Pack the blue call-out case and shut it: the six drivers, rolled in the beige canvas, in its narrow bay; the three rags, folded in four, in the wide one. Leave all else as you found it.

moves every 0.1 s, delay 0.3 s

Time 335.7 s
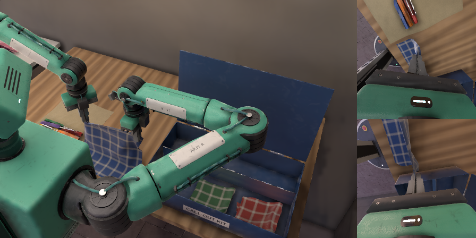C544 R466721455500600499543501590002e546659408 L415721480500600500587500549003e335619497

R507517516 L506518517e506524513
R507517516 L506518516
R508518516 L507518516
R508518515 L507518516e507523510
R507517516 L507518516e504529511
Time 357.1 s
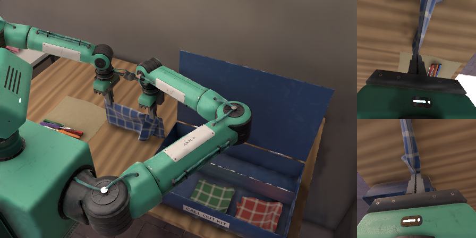C544 R477727490500600499543501590002e538665420 L433727511499600500457499410002e343645509

hold
hold
hold
hold
hold
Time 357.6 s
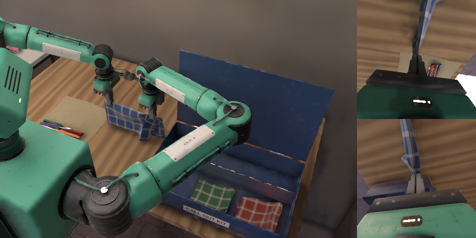C544 R477727490500600499543501590002e538665420 L433727511499600500457499410002e343645509

hold
hold
hold
hold
R499500497501500499500 L499500497501500499500
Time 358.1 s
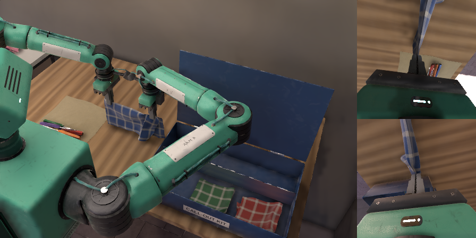C544 R477727490500600499543501590002e538665420 L433727511499600500457499410002e343645509

R498502494502500499500 L497503495502501499500
R497505491503500499500e503499496 L495505492504501498500
R496507488504500498500e504500495 L494506489505500498500
R494507486506500498500 L493508486505500497500
R493508484507500497500 L493509484506500497500
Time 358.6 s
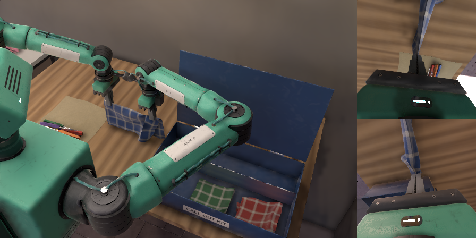C544 R477728489501600501543499590002e539665419 L432728510500600501457501410002e343645509

R493510482507500497500 L492509483507500497500
R493509482507500497500 L492508483507500497500
R492508482507500497500 L492508483507500497500e500498500
R492508483507500496500 L492508483508500497500
R493509484508500496500 L492509483508500496500
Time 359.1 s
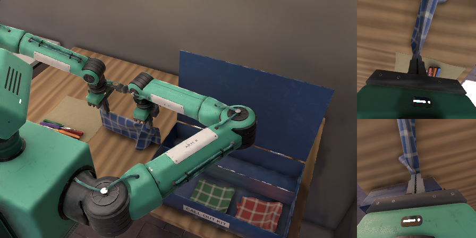C544 R473733481505599512543487589002e541666416 L429733502506599512457513411002e339645508

R493510484508500496500 L493510484508500496500
R493510485507500496500 L493510486508500497500
R494510486507500497500 L494511487507500497500
R494510487508500497500 L494511487507500497500
R494511487508500496500 L494511487508500497500
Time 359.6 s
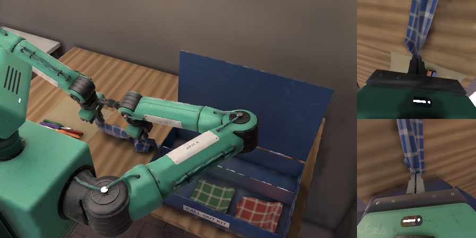C544 R469738472512596526541471586002e542668414 L424739494513596526458529414002e338645508

R494511486508500496500 L493511486508500497500
R494511486507500496500 L493511486508500497500
R494511486507500496500 L494510487508500497500
R494511486507500497500 L494511486508499497500
R494512485507500497500 L493512485507499497500
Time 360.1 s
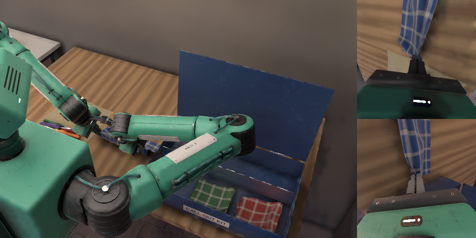C544 R466745465519590539539457581002e541673416 L421745487519590539460543419002e342651510

R494512485507500497500 L493512485507500497500
R494510487506500497500 L493510487506500497500e513520502
R494508489505501498500 L495508489505500498500e513515502
R496506491504501498500 L496506492504500499500e508517501
R497504494503500498500 L497504493503500499500e501520501
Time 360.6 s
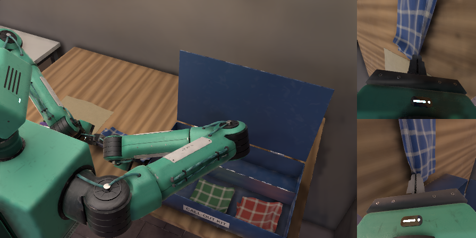C544 R463752458524583551536444575002e538682419 L418752480524583551464556426002e349662512

R498501496 L498502496
R499499498
hold
hold
R500499499500500500518 L500498499500500500518
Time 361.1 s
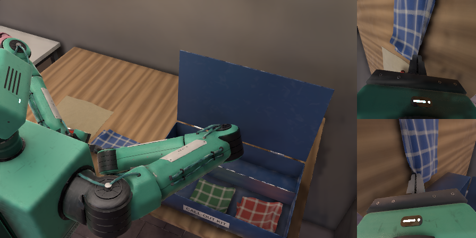C544 R461756454527579556534438571002e535688422 L416756476527579556466562429002e353670512

hold
hold
hold
hold
hold
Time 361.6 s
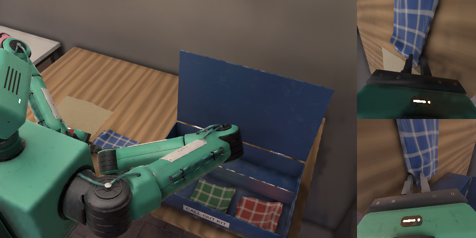C544 R461756454527579555534438571020e535688422 L416756476527579556466562429020e353670512

R499497498498500501500 L499498498498500501500
R498496496495500503503 L498497496495500502503
R497496494492500504500 L497495494492500503500
R497495493490500504500e505491496 L496495493490500504503
R497492492488500505500e506487495 L496493492488500506500
R496488492485500507503 L496489492486500507500
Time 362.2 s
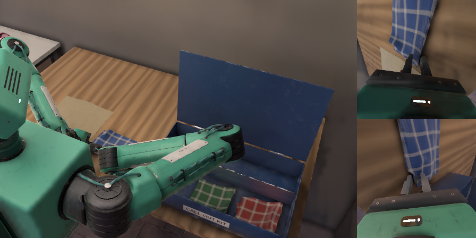C544 R460755453525582551536443574023e536687421 L415755475525582552465557426023e351669512

R498482494484500507500 L498482494485500507500
R499477498485500507500 L499477497485500506504
R500477501486502507500 L500476498486498505500e483476496
R501479503488505506505 L501478499488496504503e488482496
R504485507492510505500 L502485499492491501500e493492498
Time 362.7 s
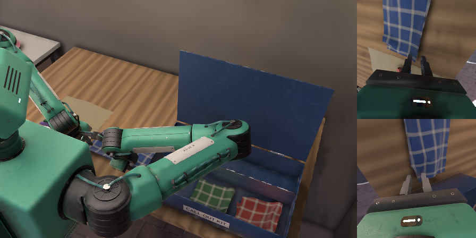C544 R459749450514595529541468586026e540679418 L414749472514594530459533415028e344659511

R505492511495515503500 L502491498496486498500
R506495513496517502500 L502494498499484497500
R506495513496516503504 L501495498499484497504
R506495513496516503500 L502495498499484497500
R506495512496517502500 L502495498499483497500
